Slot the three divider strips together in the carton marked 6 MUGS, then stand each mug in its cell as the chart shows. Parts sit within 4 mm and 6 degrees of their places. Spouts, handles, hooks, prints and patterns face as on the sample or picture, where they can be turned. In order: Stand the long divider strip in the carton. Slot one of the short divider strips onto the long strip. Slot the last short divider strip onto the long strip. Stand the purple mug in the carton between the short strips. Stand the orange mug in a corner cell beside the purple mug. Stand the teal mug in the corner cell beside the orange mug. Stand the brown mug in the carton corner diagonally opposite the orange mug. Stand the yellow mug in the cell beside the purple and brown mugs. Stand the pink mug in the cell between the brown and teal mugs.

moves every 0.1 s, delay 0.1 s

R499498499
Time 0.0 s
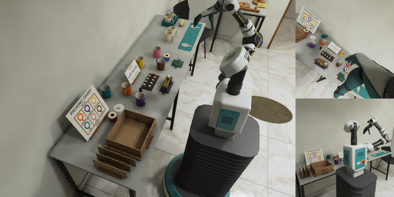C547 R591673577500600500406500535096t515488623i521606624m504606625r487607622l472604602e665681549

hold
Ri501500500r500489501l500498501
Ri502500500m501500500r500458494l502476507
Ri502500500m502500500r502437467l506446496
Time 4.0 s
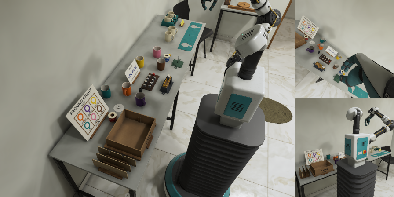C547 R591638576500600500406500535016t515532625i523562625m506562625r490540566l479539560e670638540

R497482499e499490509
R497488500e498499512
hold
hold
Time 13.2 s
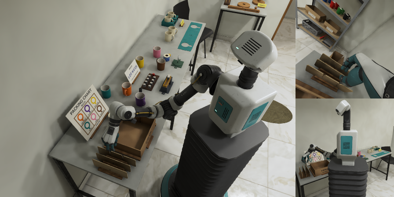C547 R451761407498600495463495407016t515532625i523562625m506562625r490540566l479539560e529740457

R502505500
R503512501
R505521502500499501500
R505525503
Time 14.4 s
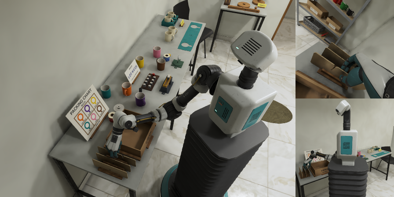C547 R453784409498600495464495407016t515532625i523562625m506562625r490540566l479539560e536744458

hold
R501499500t500506500i500496500m500495500
hold
Rt500506500i500495500m500495500
Rt500505500i500495500m500495500
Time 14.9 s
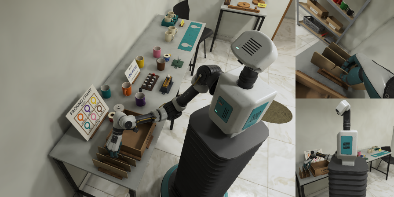C547 R453784409498600495464495407006t515537625i523558625m506557625r490540566l479539560e536744458

Rt500505500i500495500m500495500
Rt500505500i500495500m500495500
Rt500503499i500497500m500499499
R501497500t501510496i499497498m500496497r500500499l500500499
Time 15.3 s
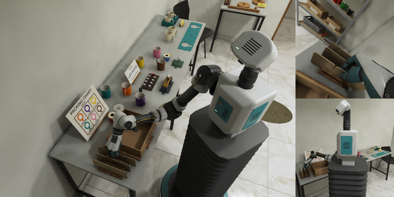C547 R453784409498600495464495407000t515539626i524554626m506554626r490540566l479539560e536744458

R501491500t502518493i498494497m499493496r500500497l501500497
R501481499t502522491i498491496m499490495
R501467499r500500497l501501497
R502456500t502520492r500500497l501500497
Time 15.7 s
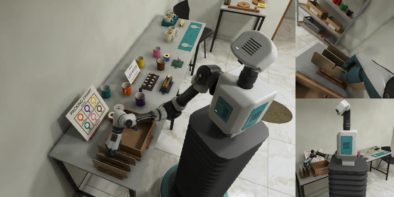C547 R453779409498600495464495407000t515541624i524554625m506554625r490540564l479539557e535744459

R502448501500501500500
R504448504500505500500r500500497l500500498
R509461514500514500500
R514477526500523499500r500501497l500500498
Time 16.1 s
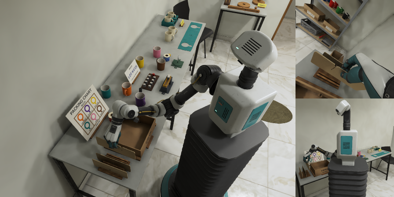C547 R454759410497600495459494409000t515541624i524554625m506554625r490540560l479540554e532742461

R518490532500528499500
R518496533500530500500r500501498l500501498
R518499532500531500500
R518499531500531499500
